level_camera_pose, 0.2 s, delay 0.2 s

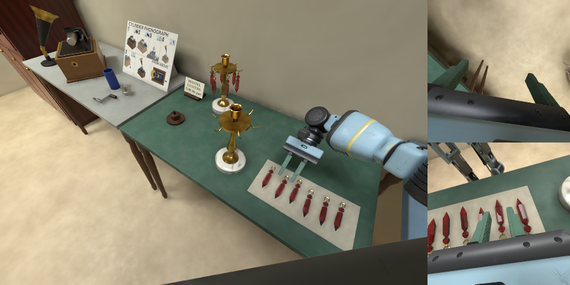R 245 521 320, -48 63 -60, -79 -1 62, 30. L -460 257 158, 0 100 0, -99 0 -15, 110. Base. Camera 586, 0 75 67, 100 0 0
R561630330452563440421499562030 L385564289500600500401500485110 B500500500

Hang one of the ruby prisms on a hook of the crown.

R561637328
